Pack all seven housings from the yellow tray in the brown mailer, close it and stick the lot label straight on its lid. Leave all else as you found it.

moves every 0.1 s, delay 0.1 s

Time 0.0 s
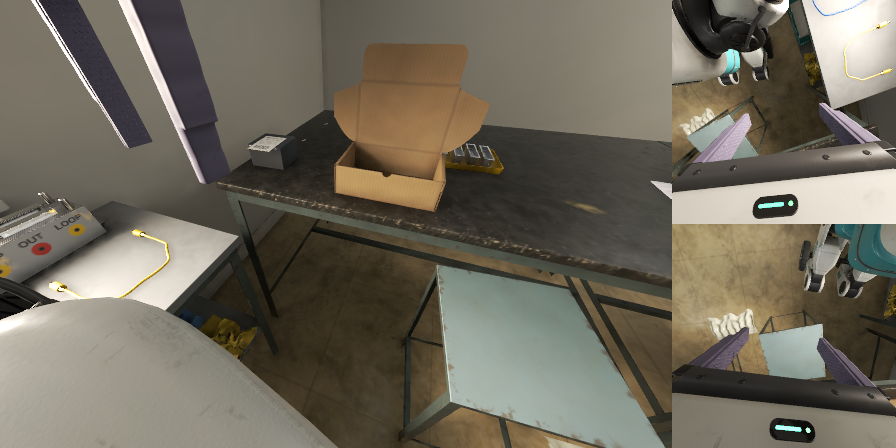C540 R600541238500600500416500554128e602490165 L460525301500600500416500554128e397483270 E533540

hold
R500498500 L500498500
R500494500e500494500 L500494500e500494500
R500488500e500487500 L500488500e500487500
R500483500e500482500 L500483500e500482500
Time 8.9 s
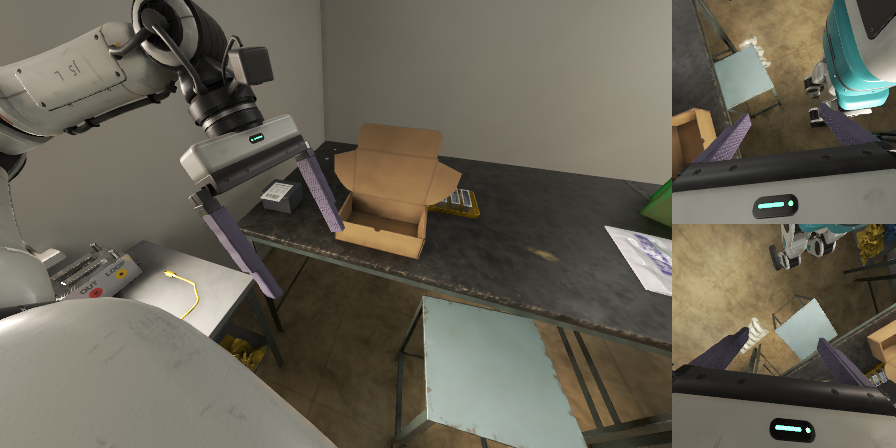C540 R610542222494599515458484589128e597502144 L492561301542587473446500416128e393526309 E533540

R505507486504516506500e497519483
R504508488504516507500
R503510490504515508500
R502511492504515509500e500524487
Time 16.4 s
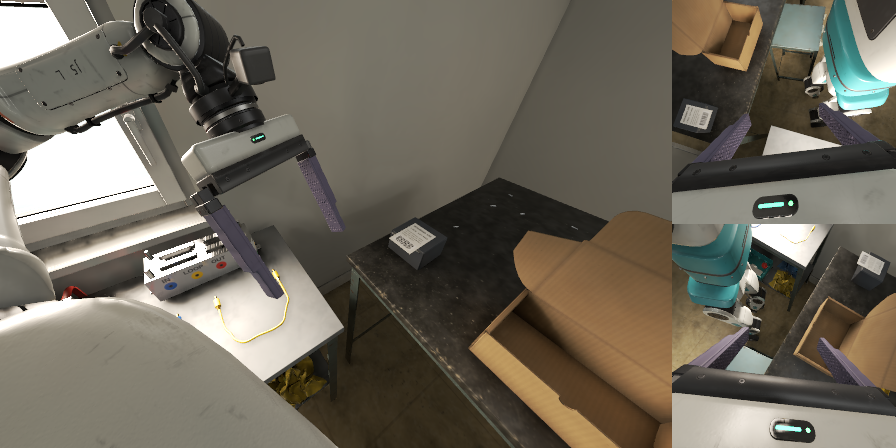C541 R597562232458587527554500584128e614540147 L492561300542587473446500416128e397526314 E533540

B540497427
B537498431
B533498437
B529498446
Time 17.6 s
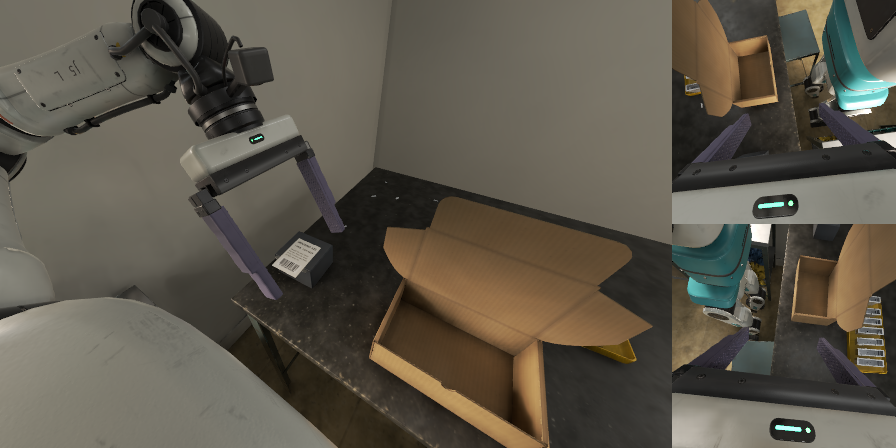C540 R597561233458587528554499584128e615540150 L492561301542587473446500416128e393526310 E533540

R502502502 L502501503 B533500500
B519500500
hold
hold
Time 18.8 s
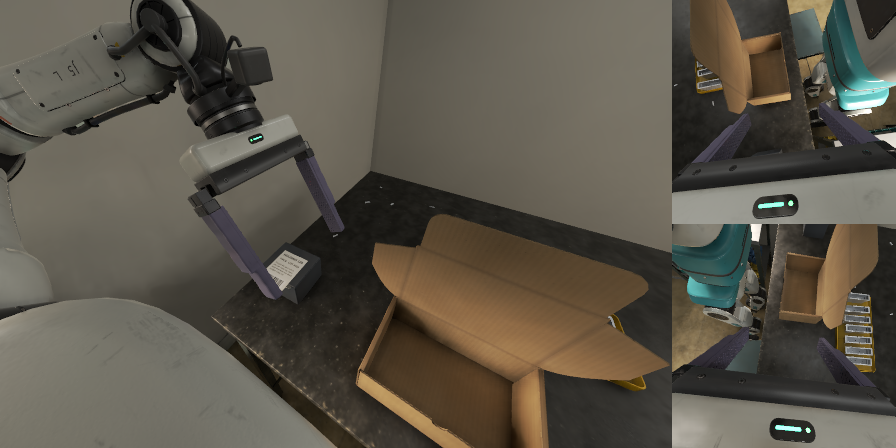C540 R596562235457587526552500585128e617540152 L490561300542587474448500415128e391526307 E532540

E403489
E395488
E407490
E437493
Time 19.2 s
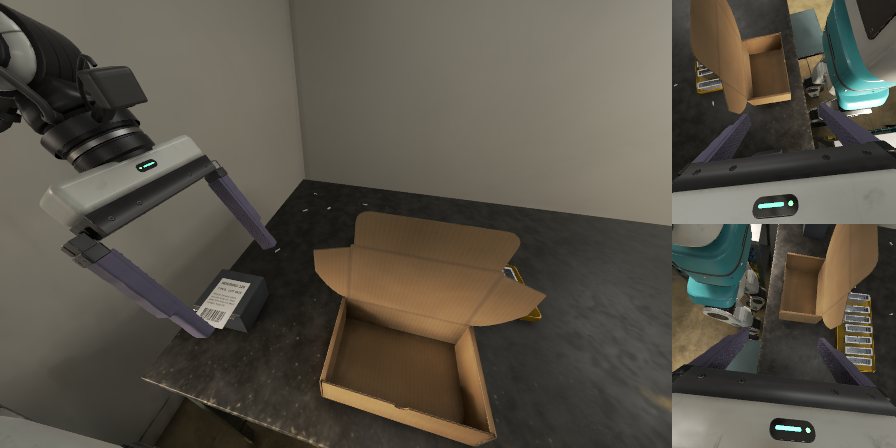C538 R586563271451587508515500599128e636541202 L463562290549587492484500401128e369527258 E509538

hold
hold
hold
hold
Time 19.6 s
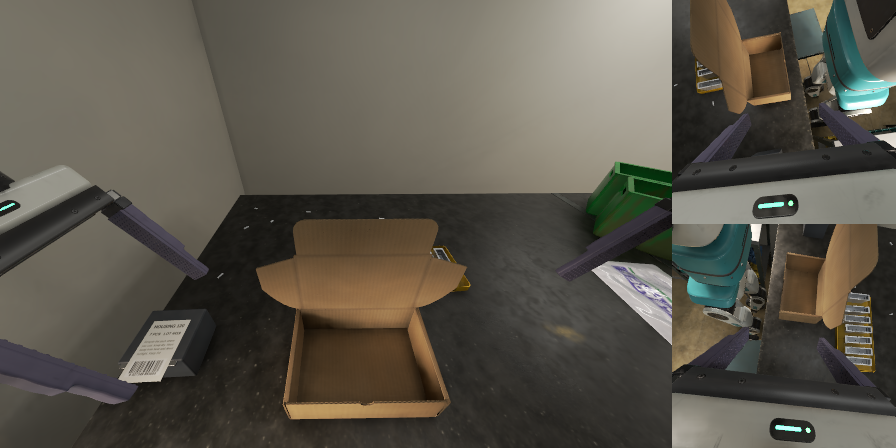C537 R578563284450587500499500600128e639542225 L453563283550587500501500400128e366527236 E500537

hold
hold
R497503505500500500460 L506501514499494502460
R494507509500499500460 L512502530498487504460
R494508511500499500460 L518503545496481506460
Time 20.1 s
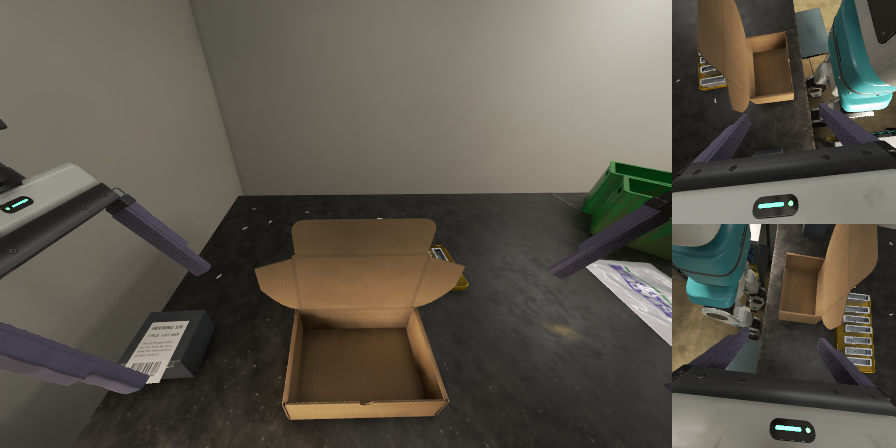C537 R577564286450587499498500600116e639541226 L456563289547588503510498401128e368523241 E500537

R495506510500500500460 L521502553495478507500e528462541
R497503506500500500460 L523502556495477506460e535462542
R499501501500500500460 L525503556495477505460e539468541
R500500500500500500460 L526506555494477504460e543475541
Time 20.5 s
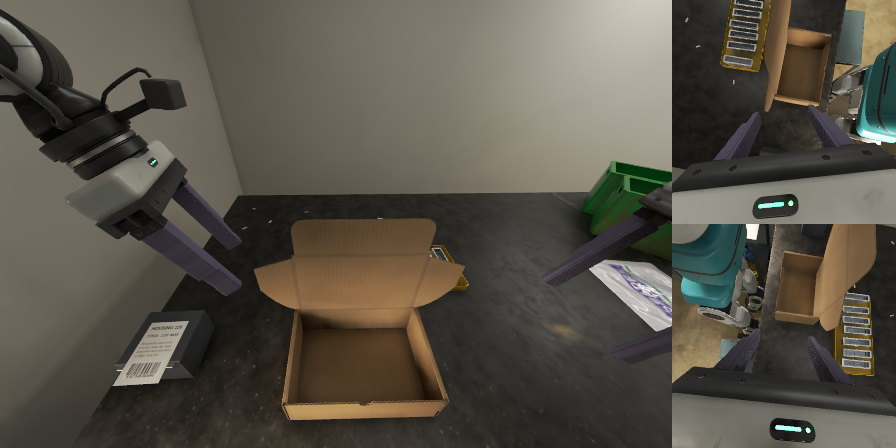C537 R575566288450587499498500600054e639539228 L467565316535593509546491412088e383507260 E500537

R500500500500500500469 L526509554494477503460e546483540
L528513553494476502500e548490538
R500500500 L529519550494475502500e549496536
L529526546494475501500e547503533
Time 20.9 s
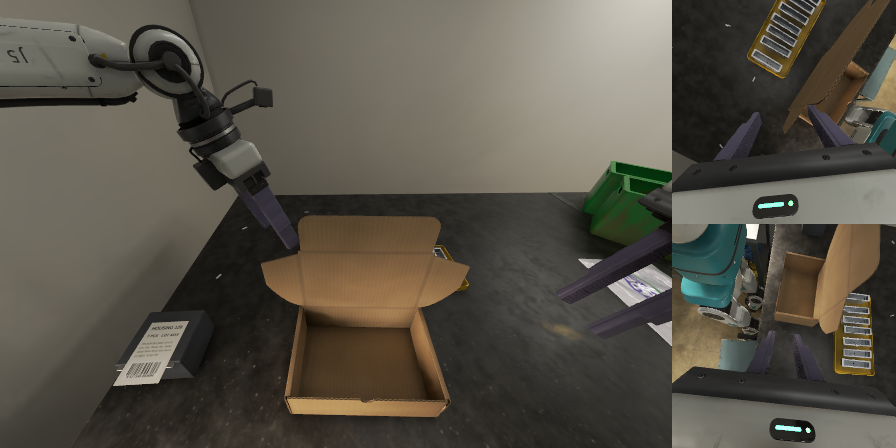C537 R575566288451587499498500600034e639539228 L477570335529595509571485432088e404502277 E500537

L530532542495475499500e545510530
R500500500 L529538537496475499460
L528543532496476499460
L528547526497476498477
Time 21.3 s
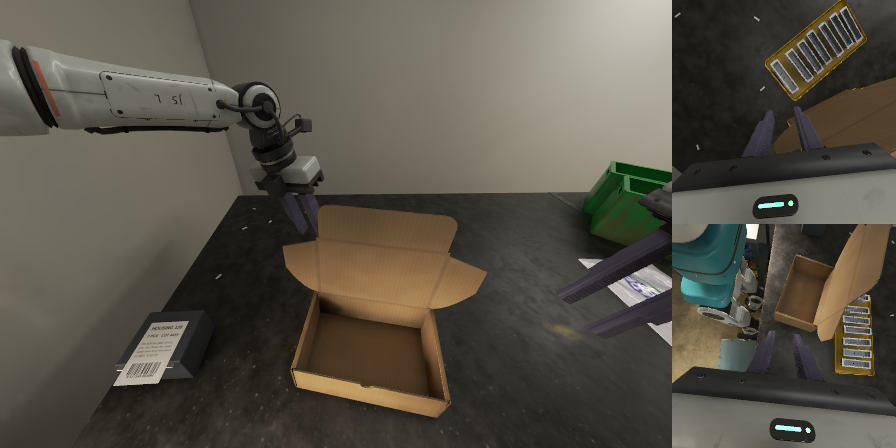C537 R575566288450587499498500600034e639539228 L490586352525596511591480463017e423509290 E500537

L527551521499477498500
L524553517500478498500
L522551513500480498500
L518542509500484498500e519527509
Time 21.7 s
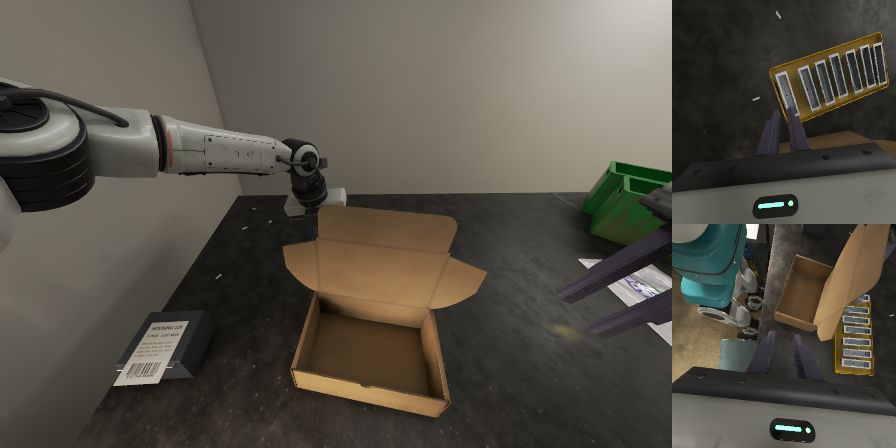C537 R575566288450587499498500600034e639539228 L501609359524596516597477495015e437520296 E500537

L512531506500489499500e513522506
L506517503500494499500e507510502
hold
hold
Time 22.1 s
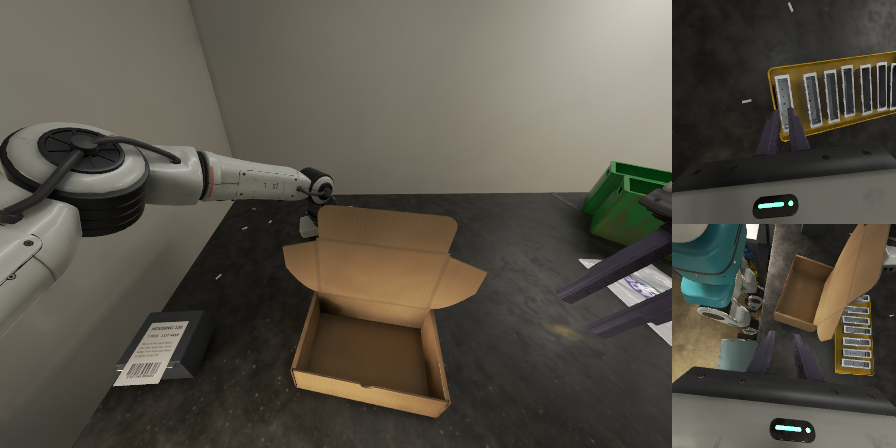C537 R575566288450587499498500600034e639539228 L505617361523596518597476505015e441526298 E500537

hold
L498511500499500501500
L497521500497500502500
L500524500
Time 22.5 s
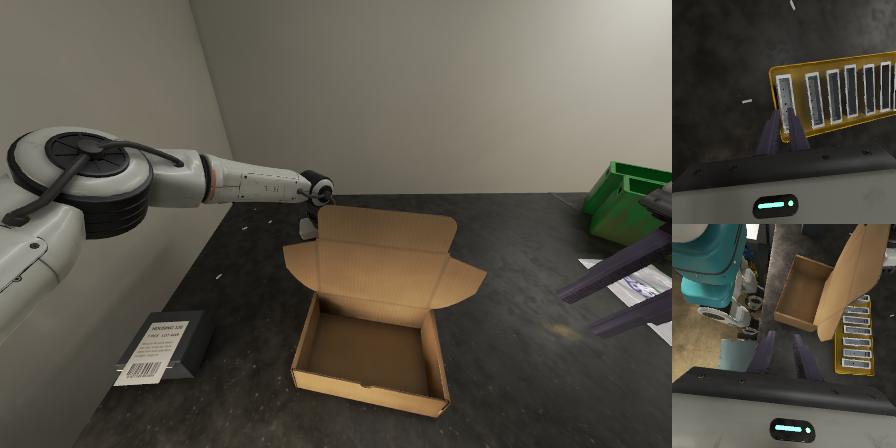C537 R575566288450587499498500600034e639539228 L504622361522596516597477506015e442529298 E500537

L503519500499501500485
L502511500
L501504500500500500500
hold
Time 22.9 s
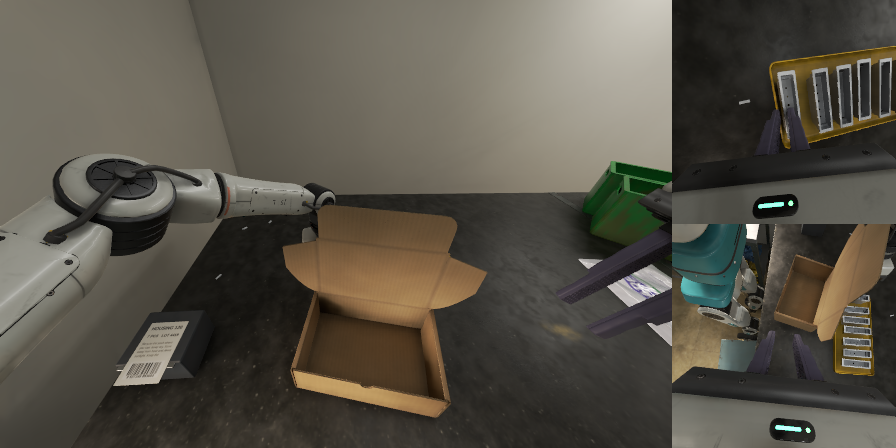C537 R575566288450587499498500600034e639539228 L505627361522596515597477505015e444533299 E500537

hold
hold
L499496500
L499482500
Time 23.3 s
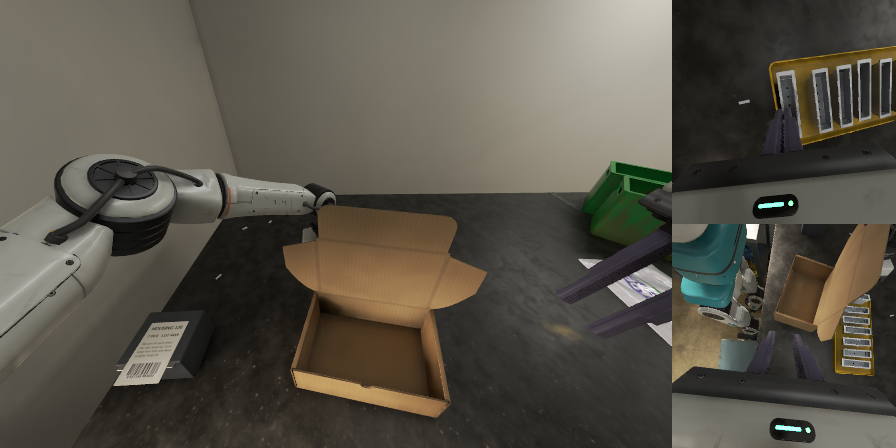C537 R575566288450587499498500600034e639539228 L504627361522596515597477505003e444533299 E500537

L496468501
L479463502
L459465503499501500500
L444472501498501500500
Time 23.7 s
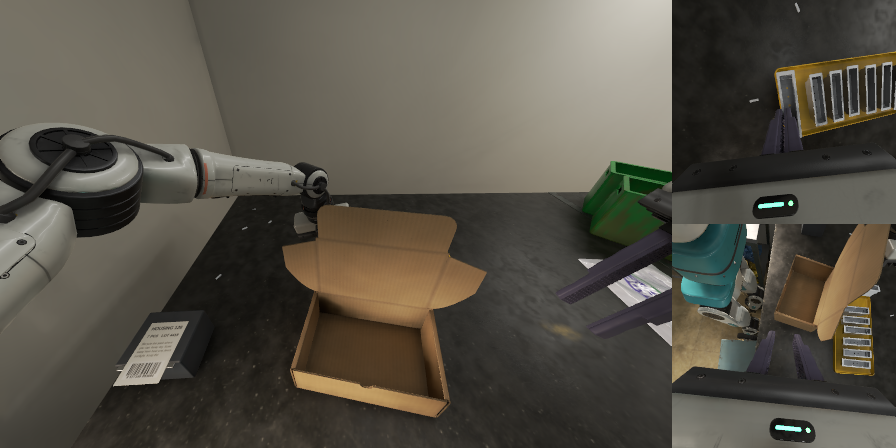C537 R575566288450587499498500600034e638539228 L495612362521596516597478505003e434524297 E500537

L439480496498501501500
L439484488
L441486480499502501500
L444488470499502502500e447489473
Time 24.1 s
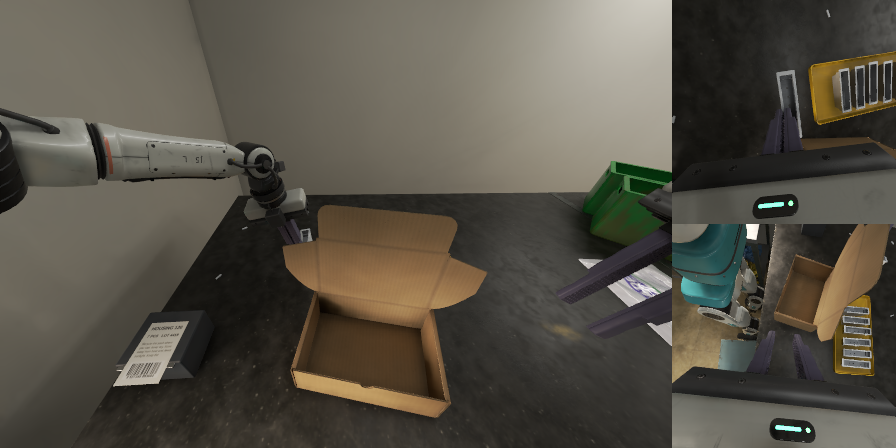C537 R575566288450587499498500600034e639539228 L469604357521597514598478503003e412517289 E500537

L449490461e446495469
L459491451499501503500e449497465
L471494444499502503500e455500464
L490497440499503504500e467501470
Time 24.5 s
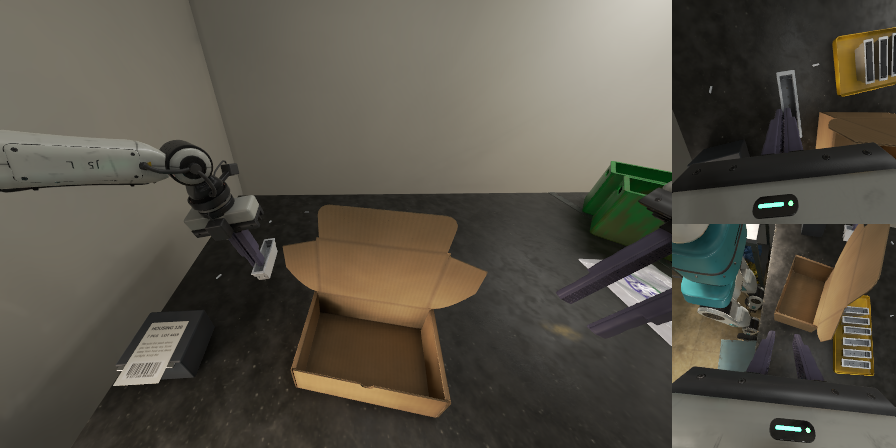C537 R575566288450587499498500600034e639539228 L451600336518597514598481501003e390515274 E500537

L507499439499503504500
L525501444500503504500
L539502450500503504500
L549503459500503504500
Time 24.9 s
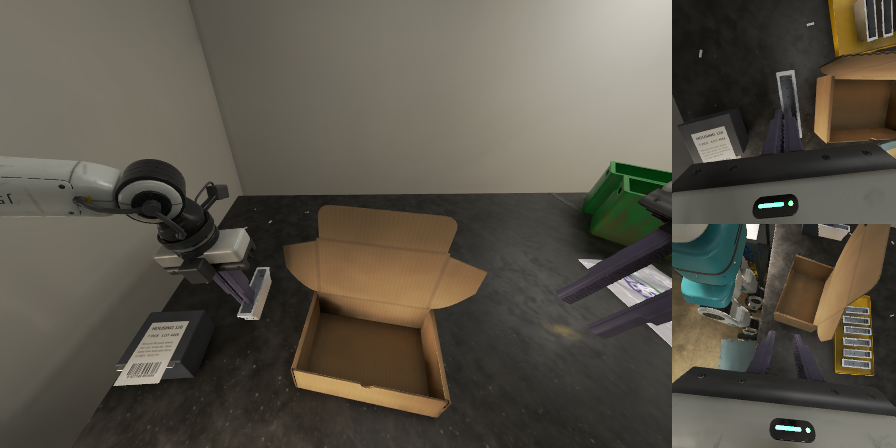C537 R575566288450587499498500600034e639539228 L461600312513598514599487496003e388512270 E500537

L555503468500503504500e549479529
L559504475499504503500e559481531
L562503480500504502500e564486528
L564503485500503502500e567493524
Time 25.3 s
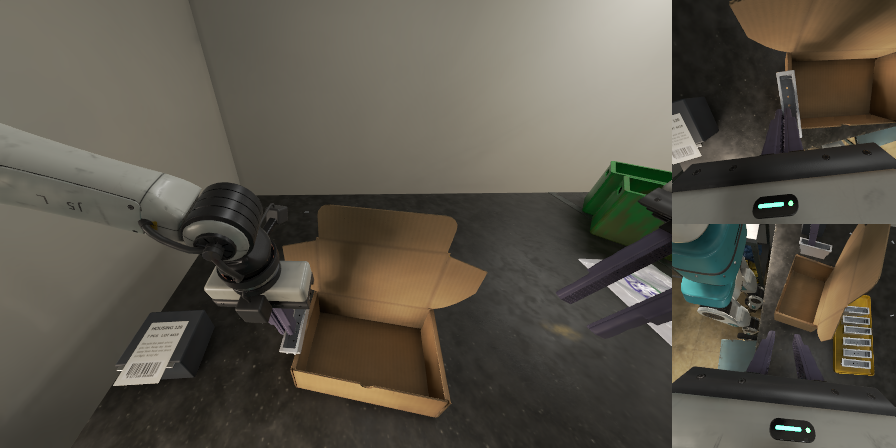C537 R575566288450587499498500600034e639539228 L486602301508599513599493491003e413504283 E500537

L564503490500503502500e568498518
L565502494500503502500
L565502496501503501500
L564502498501503501500
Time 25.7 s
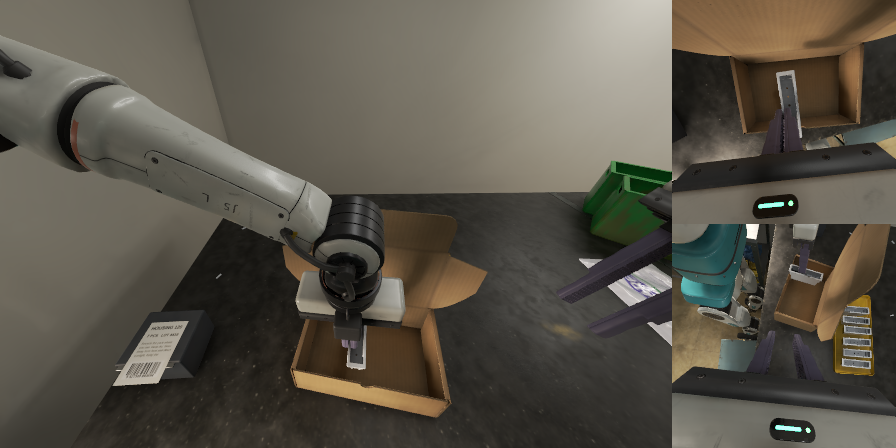C537 R575566288451587499498500600034e638539228 L514603297504599513599498487003e443504289 E500537

L562501500501503501500
L551501502501503501500
L537501502
L519500502
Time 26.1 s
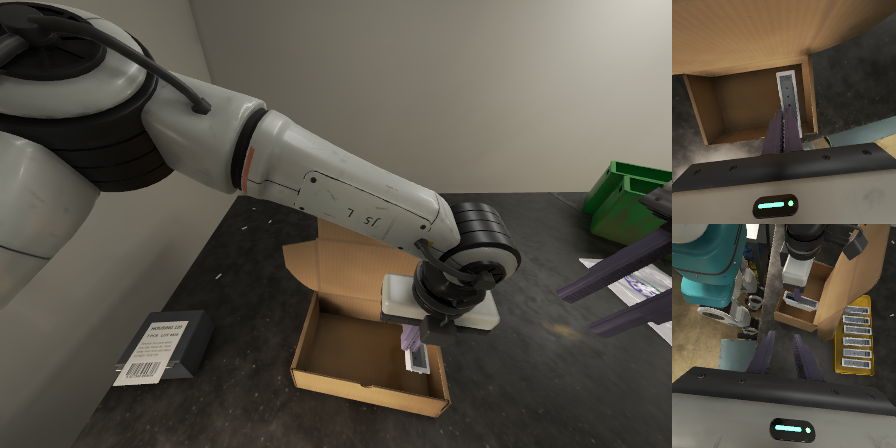C537 R575566288450587499498500600034e638539228 L536603297502599513599500483003e464510288 E500537

L506499501
L500499501500501500500
hold
L500500500500500500500
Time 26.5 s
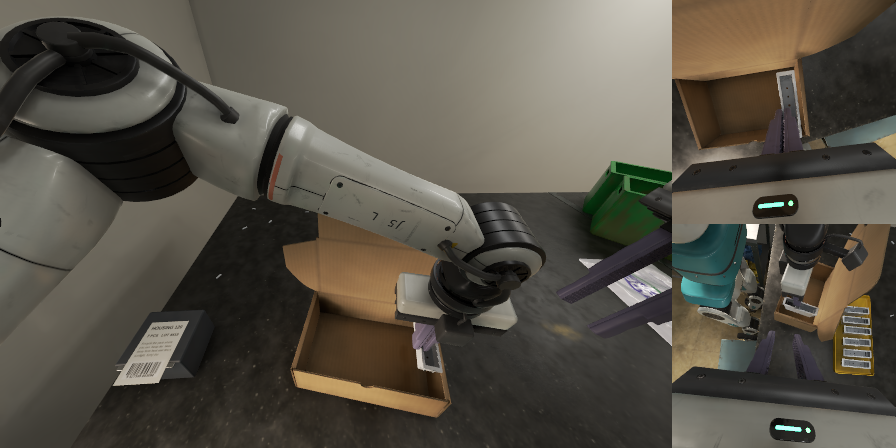C537 R575566288450587499498500600034e639539228 L537603297502599514598500483003e465511288 E500537

hold
hold
R492499515498507498480 L500513501e500513506
R484498532496514495500 L500526501e502522509
R480498548493519493500 L500536501e504525508
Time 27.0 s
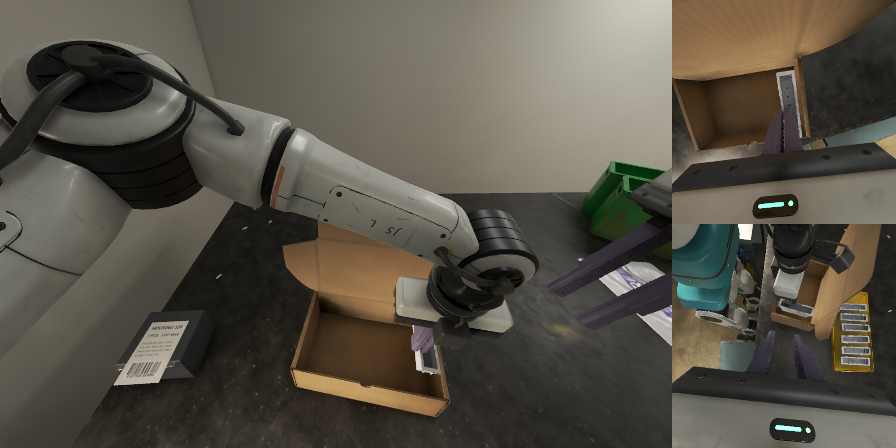C537 R572566295453588501508503600028e637535234 L537609297502599514599500483003e466516290 E500537

R479499557491522493500 L500538501e503531509
R480502561491523493500 L501533500e503528507
R482506563491522493500 L502525500e503525505
R482513561491523494500 L503519499e501522504
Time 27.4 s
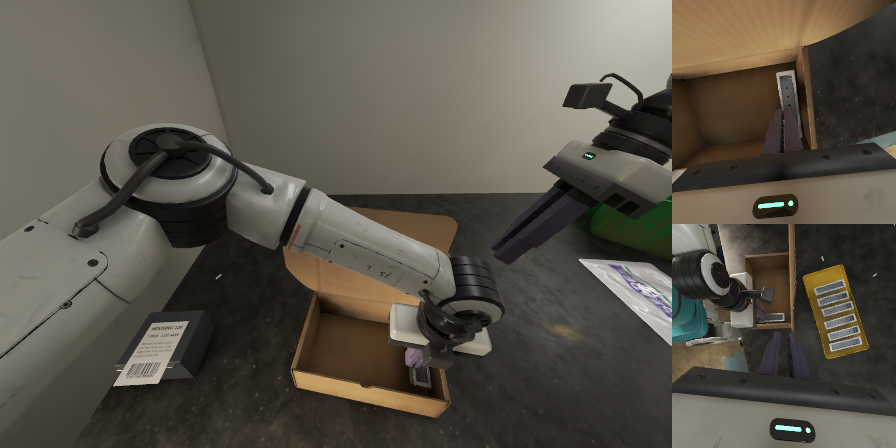C537 R563566321464593501540515590014e627521258 L538623297502599514599500483003e467528293 E500537

R481520558491524495500 L502515499500500500512e501515502
R477528553491524496500 L501508500e500508501
R473536547492525498500 L500500500e500500500
R469543538493525499500 L500485500e496492500
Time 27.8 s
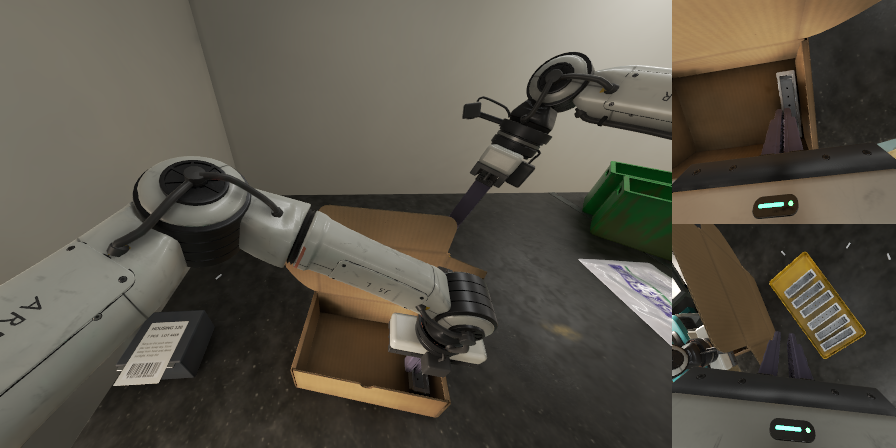C537 R553578343470595498570523567014e609518278 L538627297502599513599500483015e468532294 E500537

R467546531493524500500 L500468500e494482499
R464548525493523501500 L495453501501503500500
R462550520494523501500 L488448501502507499500
R461551515495523502500 L473457502503515499500
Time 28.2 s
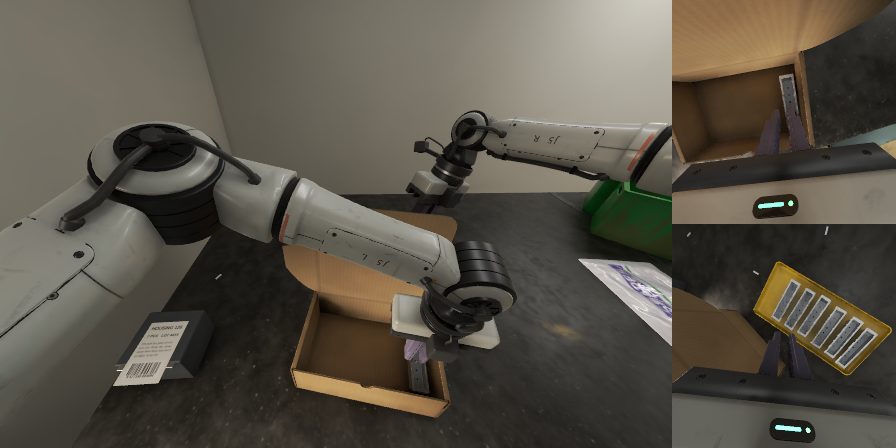C537 R535601355469595498590530532014e594526291 L535606298505599516597500475015e462521293 E500537

R461549511496521503500 L459470503505523499500
R468540508497517503500 L452477504505526498500
R477529505498513502500 L450478504505527497500
R488516503 L449477504505527497500
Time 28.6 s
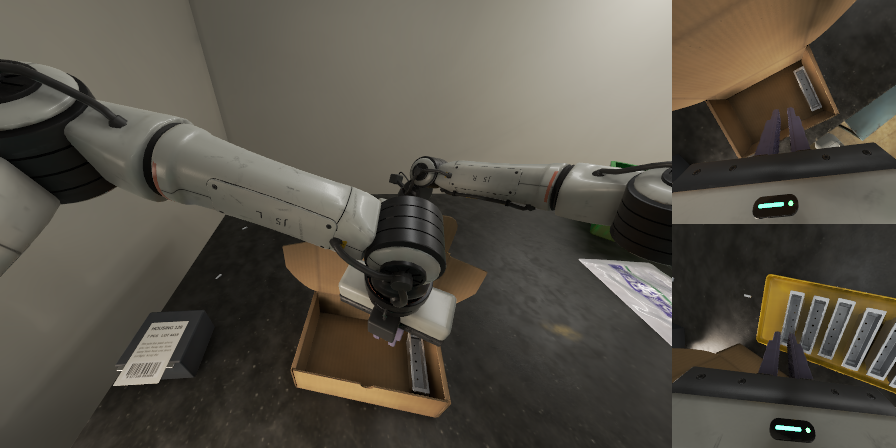C537 R523616358466594501593534510014e586534296 L517597299514597520583500444015e435514294 E500537

R496505501500502500500 L447476504504527497500
R500500500 L447475504504527496500
L447476505503527495500
L447476505502527495500
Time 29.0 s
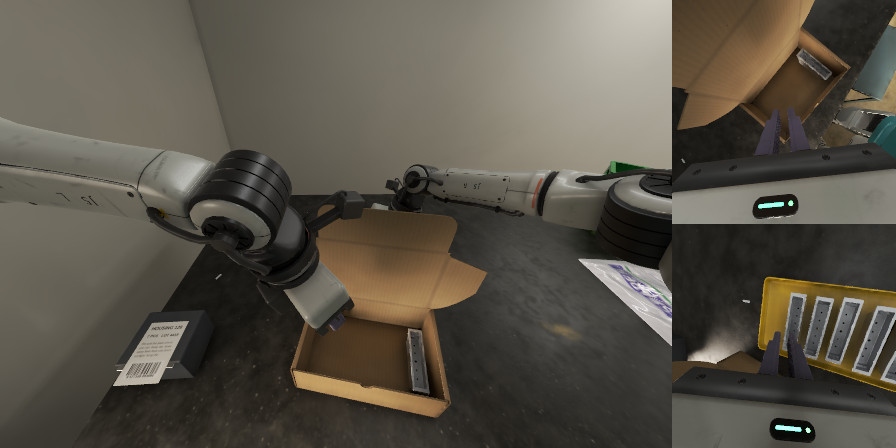C537 R522617358466594502594534509014e585535296 L494586301529594518554500416015e399517283 E500537

L447476505502526495500
L447476505502526495500e451520455
L448476505501527495519e463517459
L451477505500527494500
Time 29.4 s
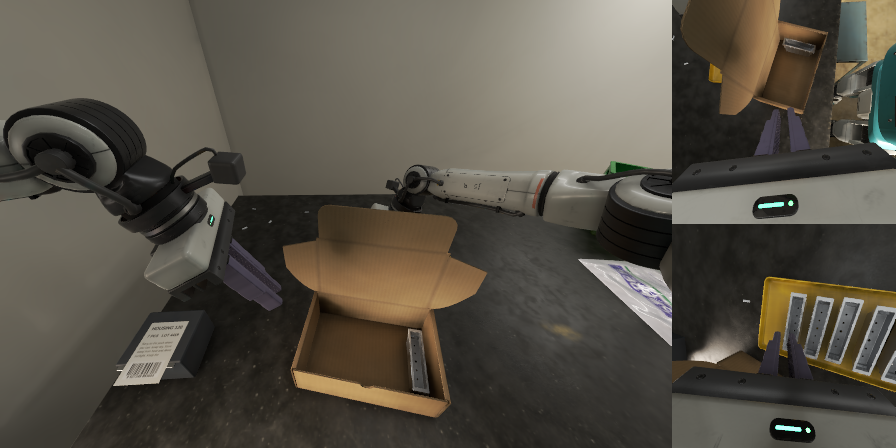C537 R522617359466594502594534509014e585535296 L471575303542590508517501401015e377527263 E500537

L454479505499526494500
L462483504499521495500
L473488502499515497500
L487493501499508499500
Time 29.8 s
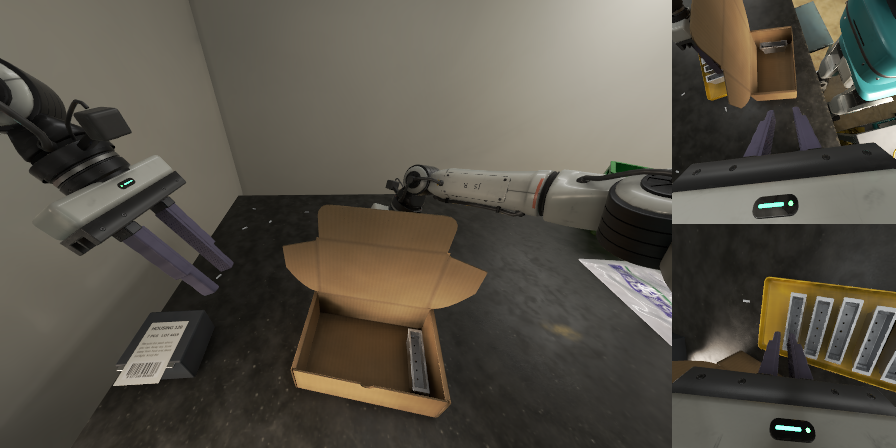C537 R522617358466594502594534509014e585535296 L454567304550587493485501401034e372531256 E500537

L496498501
hold
L500501500500500500500
hold
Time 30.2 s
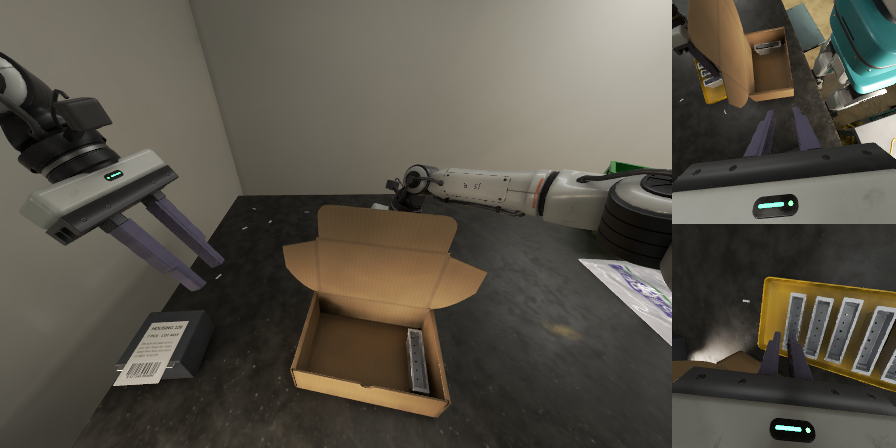C537 R522617358466594502594534509014e585535296 L453567304550586492483500402034e372531257 E500537

hold
R500511499
R499521498499500500500
R497523498 L500500501
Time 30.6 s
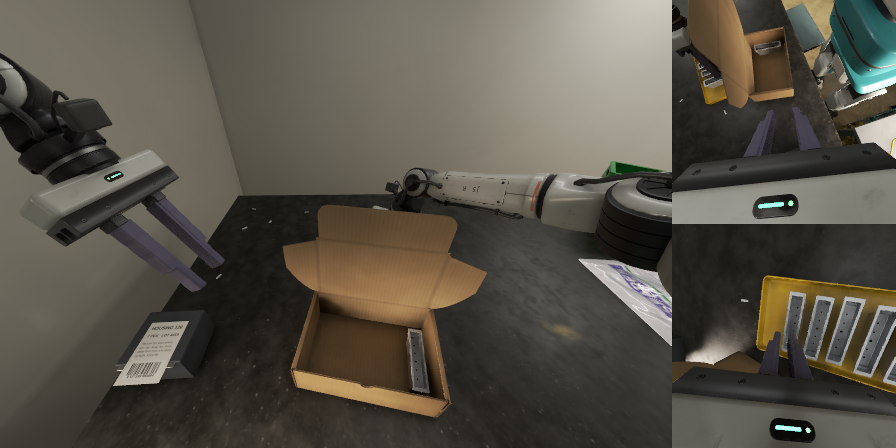C537 R522623358466594501594534509014e584538297 L453567304550586492483500402034e372531256 E500537

R495519499499500500486
R497511499500500500500
hold
hold
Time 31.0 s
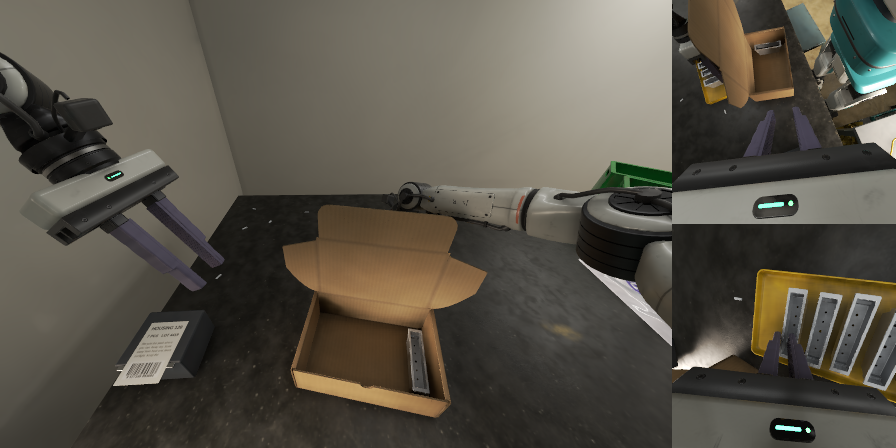C537 R521627357466594501594534509011e583541297 L453567304550586492483500401034e372531257 E500537

hold
hold
R499503499
R499489499e500491500
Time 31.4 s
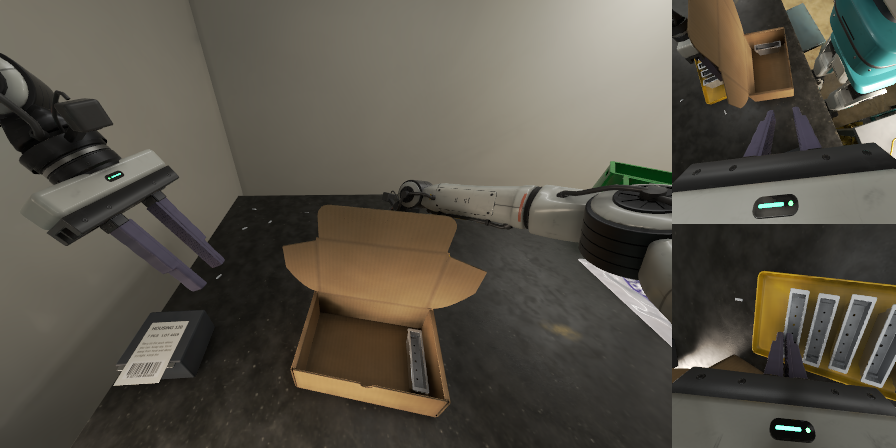C537 R521625358466594501594534509003e583540297 L453567304550586492483500402034e372531257 E500537

R502475498e504482498
R519464497500501499500
R538464493499502497500
R551471490499502496500
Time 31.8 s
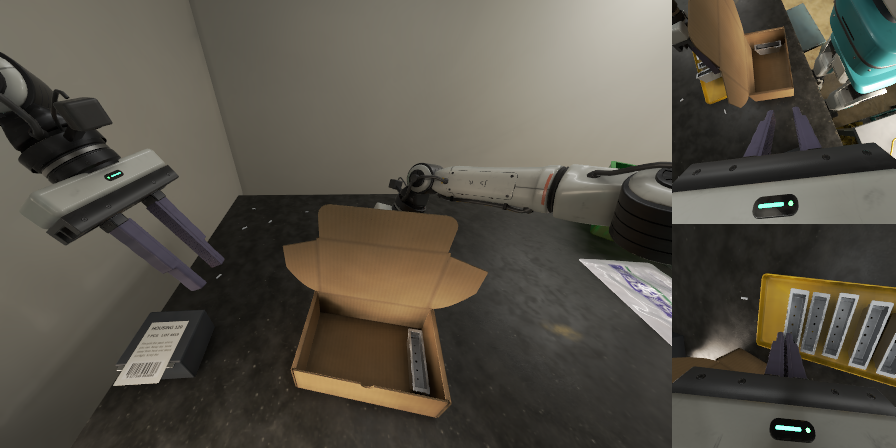C537 R529612356468595501594532507003e590530294 L453567304550586492483500402034e372531257 E500537

R557479487499502496500
R558483482499503495500
R557485476499503495500
R554486471498503495500
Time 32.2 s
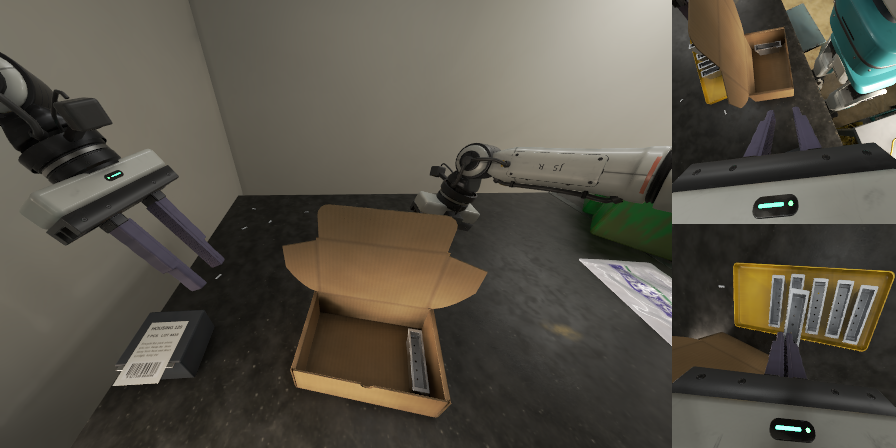C537 R557603347475597502597525502003e607524283 L453567304550586492483500402034e372531257 E500537

R552487466498503494500e533488466
R547488460498504494500
R542490454497504494500e534502459
R535493448497504494500e532510458
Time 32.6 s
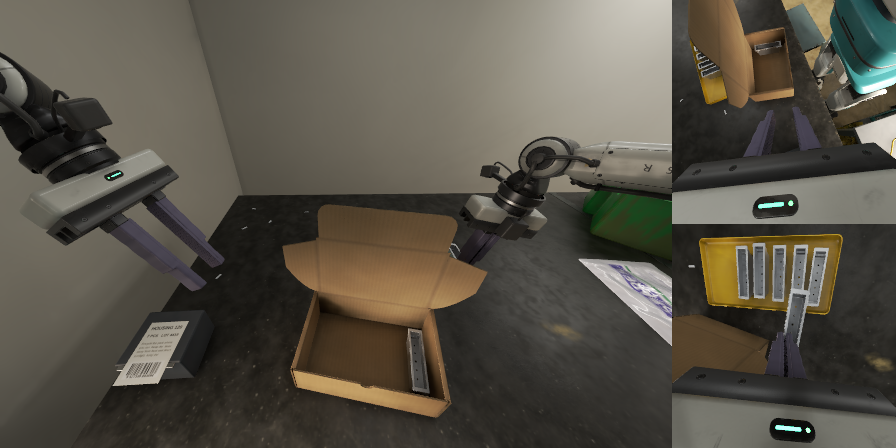C537 R575599332482598501598518497003e623522266 L453567304550586492483500402034e372531257 E500537

R527495444497504494500e528510456
R514497440497504494500
R500500439497504494500
R484503443497504495500e509514480
